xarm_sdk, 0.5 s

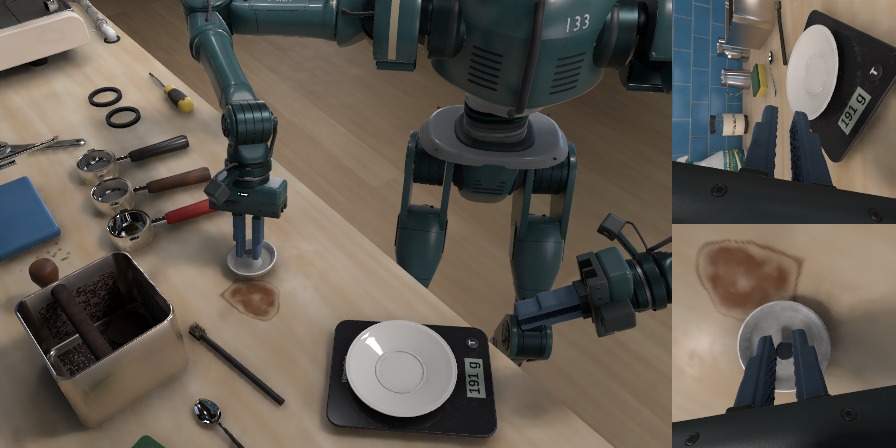R 398 -412 39, 31 -3 -95, -6 -100 1, 15. L 550 -11 138, 18 -91 -37, -7 36 -93, 12. Camera 1045 -171 750, -71 -11 -70, -14 99 -1
right.set_servo_cartesian([397.6, -412.4, 39.2, 179.6, -18.0, -3.5])
right.set_gripper_position(117)
left.set_servo_cartesian([549.8, -10.9, 137.6, -111.4, 0.2, -169.1])
left.set_gripper_position(96)

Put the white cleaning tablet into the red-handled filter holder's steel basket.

right.set_servo_cartesian([383.7, -472.8, 97.0, 179.8, -18.7, -13.9])
right.set_gripper_position(91)
left.set_servo_cartesian([549.8, -10.8, 137.5, -111.5, 0.1, -169.1])
